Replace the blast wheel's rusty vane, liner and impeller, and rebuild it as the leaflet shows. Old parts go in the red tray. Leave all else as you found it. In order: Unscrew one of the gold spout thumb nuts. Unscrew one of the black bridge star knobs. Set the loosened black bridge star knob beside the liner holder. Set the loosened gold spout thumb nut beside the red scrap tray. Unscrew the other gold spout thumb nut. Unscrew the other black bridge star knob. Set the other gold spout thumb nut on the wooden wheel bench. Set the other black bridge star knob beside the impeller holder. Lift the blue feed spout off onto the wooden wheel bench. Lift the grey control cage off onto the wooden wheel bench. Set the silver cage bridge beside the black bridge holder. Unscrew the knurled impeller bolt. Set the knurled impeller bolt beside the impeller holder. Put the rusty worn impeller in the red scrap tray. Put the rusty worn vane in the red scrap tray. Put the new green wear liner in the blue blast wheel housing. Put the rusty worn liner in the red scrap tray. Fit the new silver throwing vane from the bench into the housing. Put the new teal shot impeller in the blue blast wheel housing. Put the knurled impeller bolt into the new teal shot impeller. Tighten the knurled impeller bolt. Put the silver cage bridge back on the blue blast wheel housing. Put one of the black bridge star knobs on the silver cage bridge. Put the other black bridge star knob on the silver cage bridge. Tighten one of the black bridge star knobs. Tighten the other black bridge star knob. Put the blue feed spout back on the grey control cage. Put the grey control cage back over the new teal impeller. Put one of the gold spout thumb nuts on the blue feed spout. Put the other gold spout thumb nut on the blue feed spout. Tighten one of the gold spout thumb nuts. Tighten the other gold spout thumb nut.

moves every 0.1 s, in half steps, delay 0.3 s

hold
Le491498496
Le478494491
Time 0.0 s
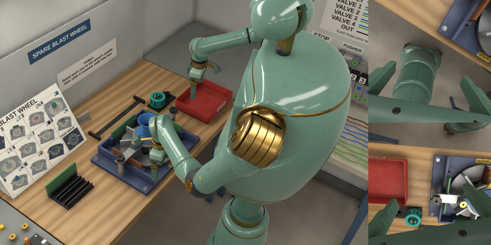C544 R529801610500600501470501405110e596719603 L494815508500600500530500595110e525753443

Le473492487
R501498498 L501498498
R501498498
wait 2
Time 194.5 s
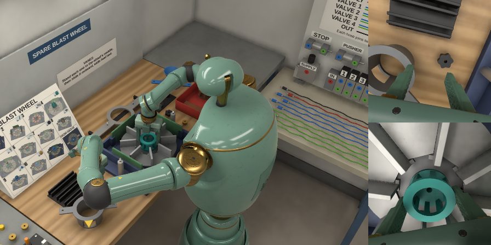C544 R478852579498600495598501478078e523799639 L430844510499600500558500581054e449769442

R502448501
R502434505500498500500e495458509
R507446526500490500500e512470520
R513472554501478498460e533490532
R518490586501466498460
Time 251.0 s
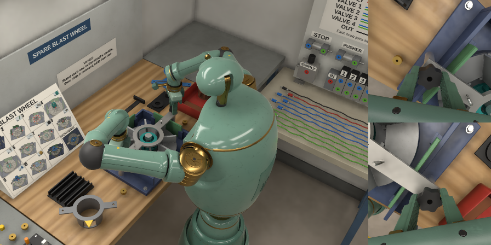C544 R504839617499600500485499599036e562792661 L451839541500600500531500595035e442759472

R503500499501620496500 L499498497502622501500
R503500499501620498500 L499498497502620501500
R503500497501620496500 L499498497502620501500
R503500497500618496500 L499498497502620501500
R503500497499618497500 L499498497502620501500
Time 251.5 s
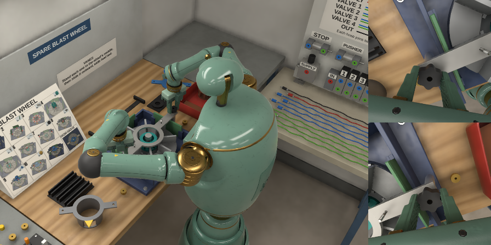C544 R505839618500600500580500560036e562786661 L452839541500600500599500517035e440768470

R501500496499620497500 L499498497502620501500
R501500496499618497500 L499498497502620501500
R501500496499618497500 L499498497502620501500
R501500498499618497500 L498498499502620501500
R499500497497620497500 L498498499502620501500
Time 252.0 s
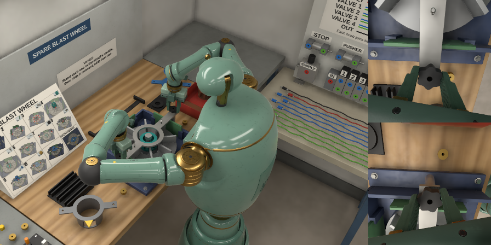C544 R505839618499600500590501457036e562781662 L452839541501600500562499421035e440775469

R499500497497620497500 L498500499502620501500
R499500497498618499500 L500500500502620501500
R499500497498618499500 L500500500502620501500
R498500499498618499500 L500500500503618499500
R498500499500618500500 L500500500503618499500
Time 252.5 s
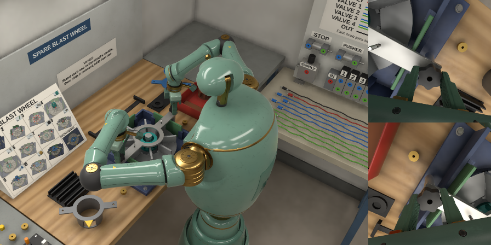C544 R505839617500600500505500400036e561776662 L452839541501600499459499409035e440783469

R498500499500620500500 L500500500503618499500
R498500499500620500500 L500500500503618499500e507540498
R499500502500610500500 L500500500503610499500
R499500502500570500500 L500500500501570498500
R499500502500526500500 L500500500501526498500
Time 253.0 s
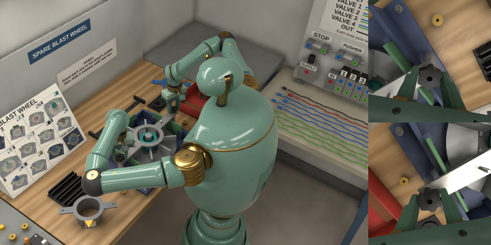C544 R505839617500600500414500449036e561771661 L452840541500600499400500493035e441790469

hold
hold
R499500502500464500514 L500500500500464500514
R499500502502426501500 L502502501498426499500
R499500502500396500500 L502502501498398499500
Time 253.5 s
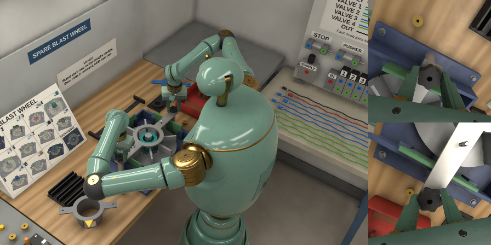C544 R505839617499600500401499489036e560769661 L452840541500600500406500535035e442795469

R500498500500382500500 L503498499500384500500
R503498499499378502500 L501498498500378500500
R503500499499378502500 L501498498500378500500
R502500501500376500500 L500498500500376500500
R500500500500376500500 L500498500500376500500
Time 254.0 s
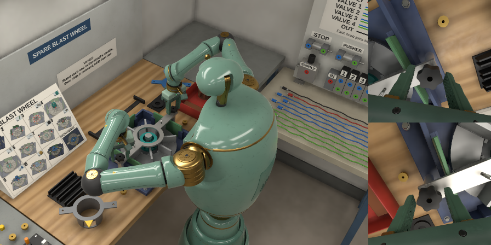C544 R504839618499600500437500422050e561772661 L452840541500600500409500459049e441790469

R500498500500378500500 L501500498500378500500
R500498500500378500500 L501498498500378500500
R500500500500378500500 L502498501500378500500
R501500498500376500500 L502498501500376500500
R503500499499376502500 L500498500500378500500
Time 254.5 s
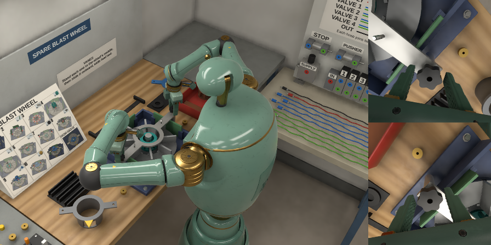C544 R505839618500600499543499409050e561777662 L452840541500600500497500400049e440781469

R503500499499376502500 L500498500501378498500
R502500501500378500500 L500498500501376498500
R500498500500378500500 L501498498498376499500
R500498500500378500500 L501498498498378499500
R500500500499378502500 L502500501500378500500
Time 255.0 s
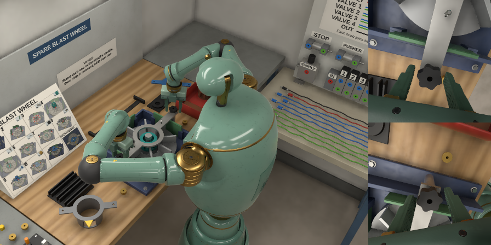C544 R505839618501600500600499499050e562782662 L452840541500600501589500454049e440774469

R500500500499376502500 L502500501500378500500
R500500500499378502500 L501498498498378499500
R500500500500378500500 L501498498499378497500
R501500498500376500500 L500498500500376500500
R501498498499378502500 L500498500500378500500e504474506
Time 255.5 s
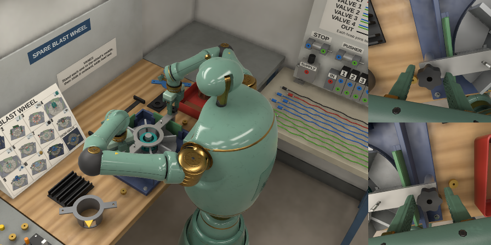C544 R505839618500600501544499590050e562787661 L452840541500600500580500560049e441765471

R500498500499386502500 L500498500500386500500
R502500501500426500500 L500498500500426500500
hold
R500500500500496500500 L501500498500496500500
hold
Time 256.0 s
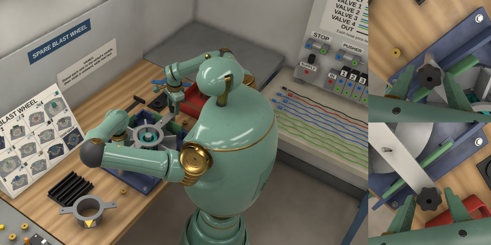C544 R505839618499600501444499583050e562793660 L451840540500600500487500599049e442758473

hold
R501498498500508500460 L502498501500506500460
R501498498500520500460 L502498501502520501460
R503498499500558500460 L503498499502558501464
R502498501500596500490 L503498499502596501500
R502498501500614500490 L503498499502616501500
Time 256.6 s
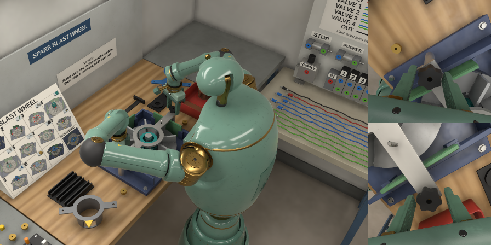C544 R505839618500600501441499581047e562793660 L451840540500600500483500599036e442757474

R503498499500618500490 L503498499502618501500
R503498499501620498500 L503498499502620501500
R503498499501620498500 L503498499502620501500
R503498499501620498500 L503498499502620501500
R503498499501618498500 L503498499502618501500
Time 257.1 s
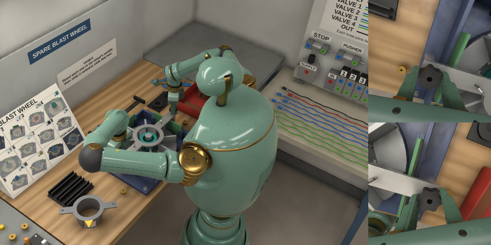C544 R505839617500600501517499599035e562789661 L451840541500600500559500580035e441763471

R503498499501618498500 L501498498502620501500
R503498499501618498500 L501498498500618500500
R503498499501620498500 L501498498500620500500
R503498499499620497500 L501500498500620500500
R501498498499618497500 L501500498500620500500
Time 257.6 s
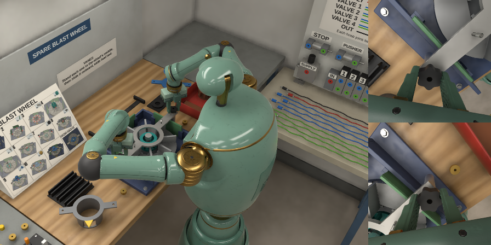C544 R505839617500600500595500531035e562784662 L452840541500600500599500485035e440771470

R501498498499618497500 L501500498502618501500
R501498498499620497500 L501500498502618501500
R501498498499620497500 L501500498500618500500
R501498498497618497500 L501500498502620501500
R501498498497618497500 L500500500502618501500
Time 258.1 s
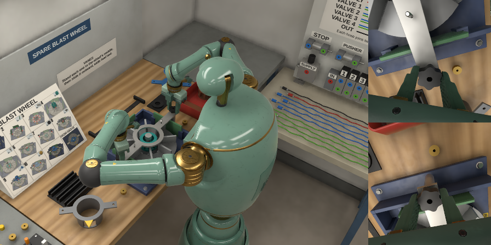C544 R505840617499600500572501431035e562779662 L452840541500600500533500406035e440779469

R501498498499618497500 L500500500502618501500
R501498498498620499500 L500500500502618501500
R501498498498620499500 L500500500502620501500
R501498498498620499500 L502500501502620501500
R501498498498618499500 L502500501502618501500
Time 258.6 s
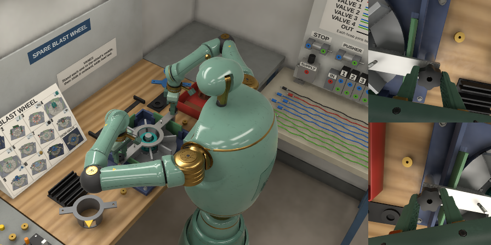C544 R505840617499600500473500404035e561774662 L452840540500600500433500426035e440786469

R500498500500610500500 L502500501501610498500e506536502
R500498500500572500500 L502500501501572498500
hold
hold
hold
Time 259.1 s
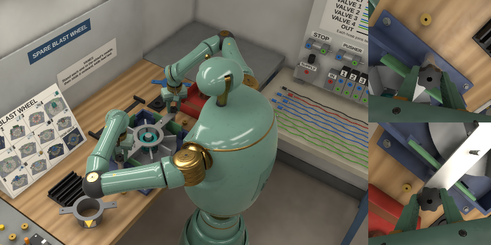C544 R505840617499600500403499477035e560769661 L452840540500600500403500523035e442793469

hold
R500498500499464502514 L502502501500466500514
R500500500499428502500 L502502501500428500500
R500500500499400502500 L502500501500398500500
R503498499499386502500 L501498498500386500500
R503498499499378502500 L501498498502378501500
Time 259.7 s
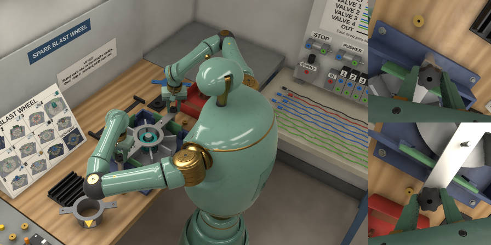C544 R505840617499600500402499479035e561769661 L452840540500600500403500526047e442794469

R503500499500376500500 L503500499502376501500
R500500500500376500500 L503500499500376500500
R500500500499376502500 L500498500500378500500
R502500501499378502500 L500498500500378500500
R503500499501378503500 L500498500500378500500
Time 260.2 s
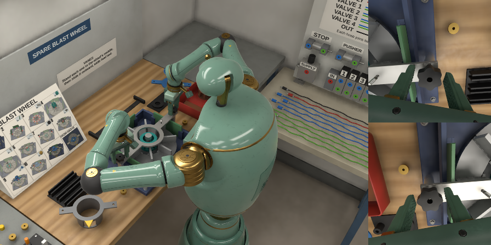C544 R505840617499600499466499406049e562774662 L452840541499600500428500431049e440786469

R501498498501378503500 L500498500500378500500
R500498500502376501500 L500498500502376501500
R500500500500376500500 L501498498502376501500
R500500500499376502500 L501498498501376498500
R502500501499378502500 L500498500501378498500
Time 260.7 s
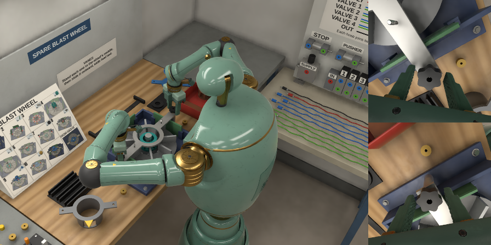C544 R505840617500600499570499428049e562779662 L452840541500600500530500405049e440778469

R502500501501378503500 L502498501500378500500
R501500498501378503500 L503498499500378500500
R501498498501378503500 L501498498501378498500
R500498500500376500500 L500500500501378498500
R500500500500376500500 L500500500500376500500
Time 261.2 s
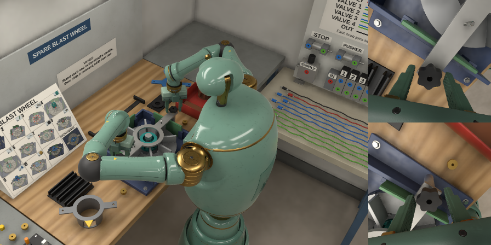C544 R505840618501600500595500532049e562784662 L452840541499600500599501486049e440770470

R500500500499378502500 L500498500500376500500
R500500500499378502500 L503498499501378498500
R500498500499378502500 L503498499501378498500e503476508
R501500498499386502500 L500498500500386500500
R501500498499426502500 L500498500500428500500
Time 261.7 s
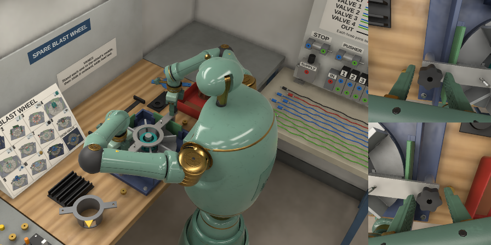C544 R505840618500600500512500599049e562789661 L451840540499600500556501583049e441762472

L500498500500472500500
hold
hold
R502498501502506501460 L501498498500508500460
R502498501503520499460 L501498498500522500460
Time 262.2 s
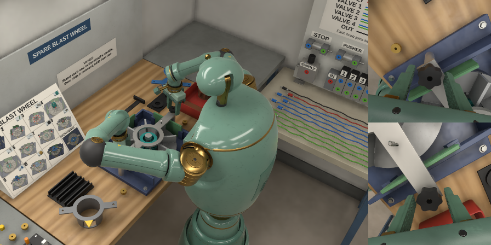C544 R505840618499600500440500580049e563794660 L452840540499600500482500598049e442757473

R502498501503558499464 L501498498500558500465
R502498501503596499500 L501500498502596501500
R502498501503614499500 L501500498502616501500
R502500501503620499500 L501500498500620500500
R502500501503620499500 L501500498500618500500
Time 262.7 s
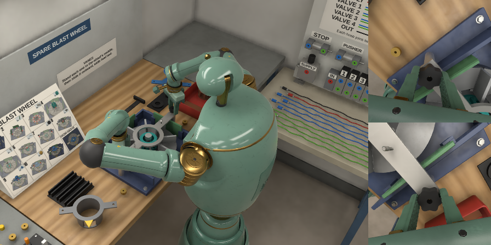C544 R505840617500600501456499590035e562792661 L451840540500600500501500600034e442759473

R502500501503618499500 L501500498500618500500
R502500501501618498500 L501500498500618500500
R502500501501618498500 L501500498500618500500
R502500501501618496500 L501500498500618500500
R503500499501618496500 L501500498500620500500
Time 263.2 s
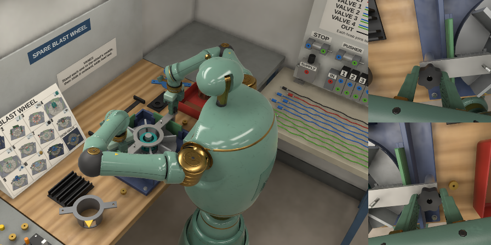C544 R505840617500600500557500582035e562787661 L452840541500600500588500547034e441767470

R503500499501618496500 L501500498500618500500
R503500499499620497500 L501500498502618501500
R503500499499620497500 L501500498502620501500
R503500499499618497500 L501500498502620501500
R503500499499618497500 L501500498502618501500
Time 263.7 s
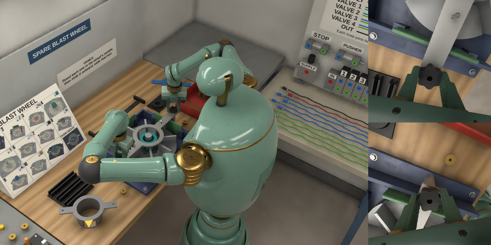C544 R505840617500600500599500489035e562782662 L452840541500600500583500445034e440774469

R503500499499618497500 L501500498502618501500
R503500499499620497500 L501502498502618501500
R503500499499620497500 L501502498502618501500
R503500499498618499500 L501502498502620501500
R502500501498618499500 L501502498502620501500
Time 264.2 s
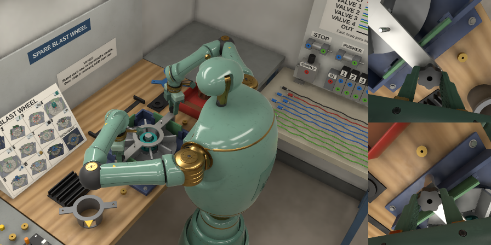C544 R505840617499600500537501407035e561777662 L452840541500600499490499400034e440782469

R502500501498618499500 L501502496500618500500
R500500500500620500500 L501502496500618500500
R502500501500620500500 L501502496500620500500
R502500501500610500500 L501502498500610500500
R502500501500570500500 L501502498500570500500
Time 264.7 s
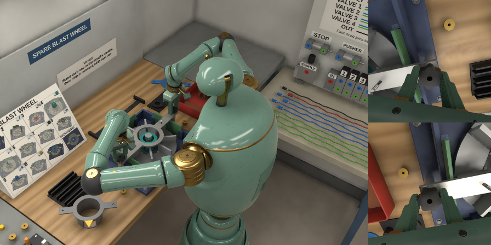C544 R505840617500600500436500424035e561772661 L452840541500600500408500461034e441789469

hold
R502500501500504500500 L501502496500504500500
hold
L500500500
hold
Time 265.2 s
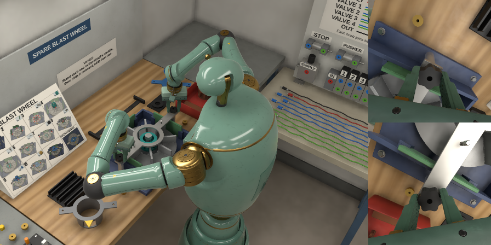C544 R505840617499600500401499488035e560769661 L452840541500600500406500534034e442794469

hold
hold
L500500500500500500500
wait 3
R502500501500494500514 L500500500500492500515
R502498501500464500500 L502500501500462500500
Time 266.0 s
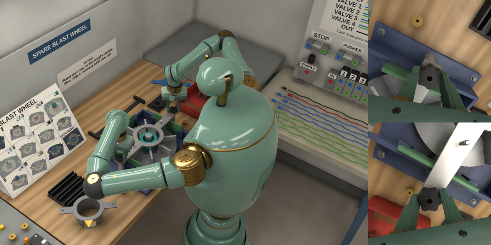C544 R505840617499600500401499489035e561769661 L452840541500600500406500535034e442794469

R501498498500428500500 L503500499500428500500
R501498498499400502500 L503500499500400500500
R501498498499384502500 L503498499500384500500
R501498498500378500500 L502498501500378500500
R500500500500378500500 L500498500500378500500
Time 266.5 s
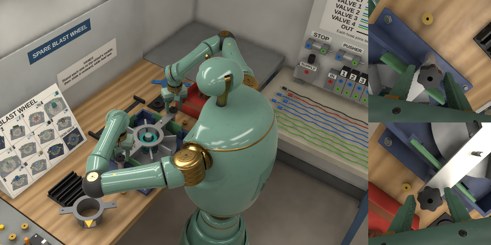C544 R505840617499600500410500456049e561770661 L452840541500600500400500501049e441792469

R500500500500378500500 L500498500500378500500
R502500501499378502500 L500498500500378500500
R503498499499376502500 L500498500500376500500
R501498498500378500500 L501500498500378500500
R501500498500378500500 L501500498500378500500
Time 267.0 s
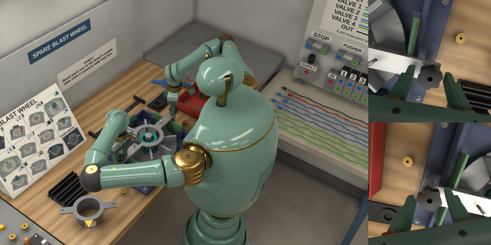C544 R505840617500600499499499400049e561775662 L452840541500600500454500411049e440784469

R500500500500376500500 L501500498501378498500
R502500501499376502500 L502498501501378498500
R500500500499378502500 L502498501498378499500
R500500500499378502500 L500498500498376499500
R500500500502378501500 L500498500500378500500
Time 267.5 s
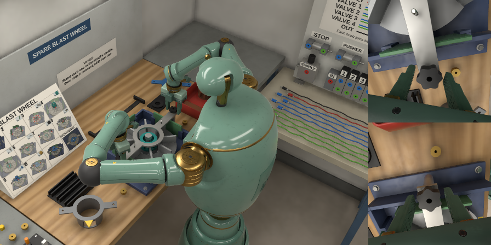C544 R505840617501600500590499456049e561780662 L452840541500600500560500420049e440776469

R502498501502376501500 L500498500500376500500
R503498499499376502500 L503498499500378500500
R500500500499378502500 L503498499500378500500
R500500500500378500500 L501498498501376498500
R500500500500378500500 L500498500499378497500
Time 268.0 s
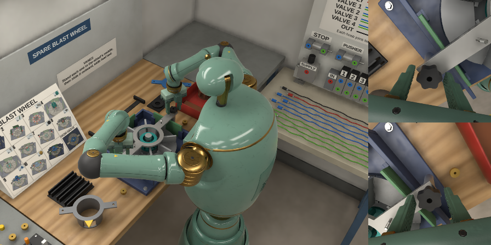C544 R505839617501600501579499561049e561785661 L452840541500600500598500519049e440768470

R500500500499376502500 L500498500499376497500
R500500500499378502500 L500498500500378500500
R501498498500386500500 L500498500500386500500
R501498498500426500500 L501500498500426500500
hold
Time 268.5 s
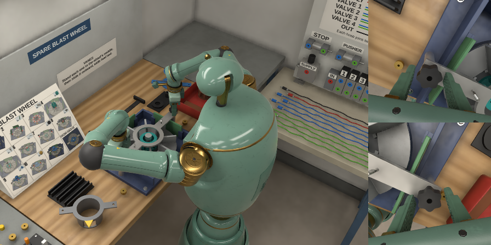C544 R505840618500600501480499598049e562791661 L452840541500600500526500597049e442760473

R500500500500496500500 L502498501500496500500
L502498501
hold
R501500498500502500460 L501500498500502500460
R501500498500506500460 L501500498500506500460
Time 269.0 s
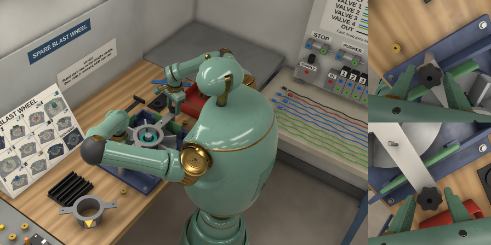C544 R505840617500600501440499580049e562793660 L452840541500600500482500598049e443756474

R502500501499518502460 L501500498500518500460
R502500501500554500490 L501500498500556500500
R502500501500592500490 L500500500500594500500
R502500501500612500490 L501500498500612500464
R503500499501616498500 L501500498500614500500
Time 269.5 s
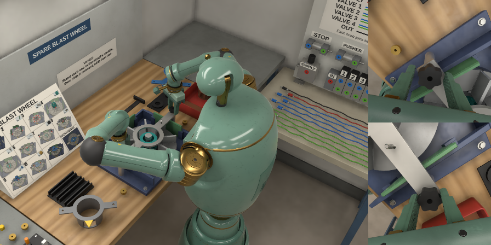C544 R505840617499600501448499586036e562793660 L452840540500600500492500600043e443756474

R503500499501618498500 L500500500502616501500
R503500499499616497500 L500500500502616501500
R503500499499614497500 L500500500502616501500
R503500499499616497500 L500500500502616501500
R503500499501616498500 L500500500502614501500
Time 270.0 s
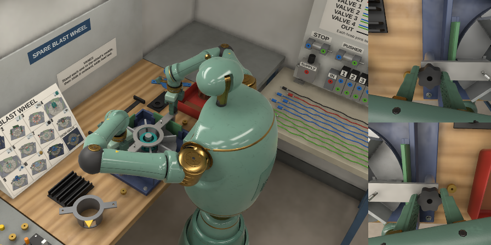C544 R505840617500600501545499589036e562788661 L452840540500600500581500559036e441764471

R503500499499614497500 L500500500502614501500
R503500499499614497500 L501500498502616501500
R503500499499616497500 L503500499503616499500
R503500499499616497500 L503500499503616499500
R503500499499616497500 L503500499502616501500
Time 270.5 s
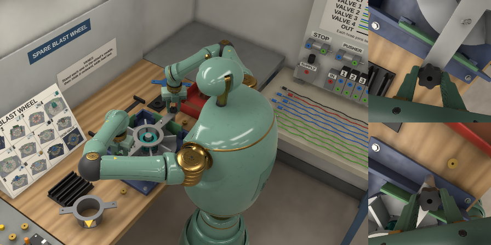C544 R505840617500600500600500506036e562783662 L452840541500600499592500460036e440771470

R503500499499614497500 L503500499500614500500
R503500499499616497500 L503500499500614500500
R501500498499616497500 L503500499502614501500
R501500498497616497500 L503500499502616501500
R501500498497616497500 L503500499500616500500
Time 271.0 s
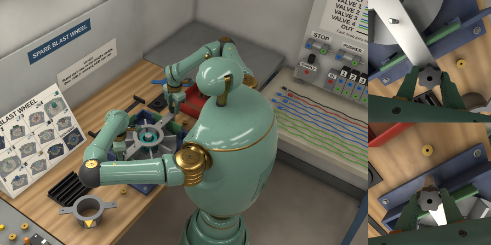C544 R505840617499600500555500416036e562779662 L452840541500600500511499401036e440778469

R501500498498614499500 L503500499501616498500
R501500498498614499500 L503500499501616498500
R501500498498612499500 L503500499501612498500
R500500500498594499500 L503500499501592498500
R500500500498568499500 L503500499501566498500
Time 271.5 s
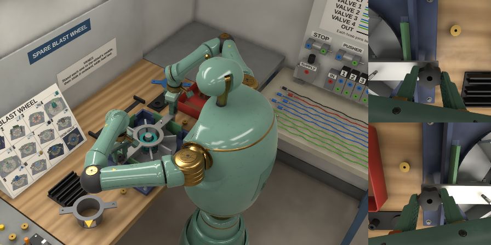C544 R505840617499600500455500411036e561774662 L452840541500600499419499441036e440786469

R500500500499538502500 L503500499501538498500
R500500500499514502500
hold
hold
R500498500499502502513 L501498498500502500513
